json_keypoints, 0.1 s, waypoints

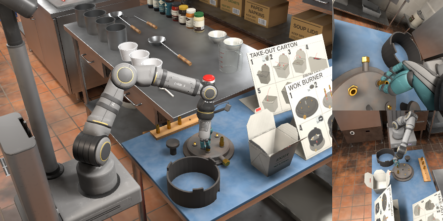R 489 -61 954, 26 19 -95, -76 -57 -32, 8, tips 13 28 105, 21 48 106, 5 49 105. Base. Camera -234 -1020 1906, 42 72 -55, 85 -53 -5
{"arm": {"points": [458.6, -83.3, 1067.8, 500.1, -52.7, 958.5, 478.6, -68.9, 949.5], "thumb": [13.4, 27.6, 105.2], "index": [21.0, 47.8, 106.0], "middle": [4.7, 49.4, 105.4]}, "base": [0.0, 0.0, 0.000]}

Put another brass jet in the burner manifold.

{"arm": {"points": [452.0, -72.7, 1065.5, 499.4, -57.8, 955.8, 481.4, -63.4, 949.1], "thumb": [16.1, 38.8, 101.5], "index": [18.7, 40.8, 103.4], "middle": [5.6, 46.7, 104.5]}, "base": [0.4, 0.4, 0.000]}
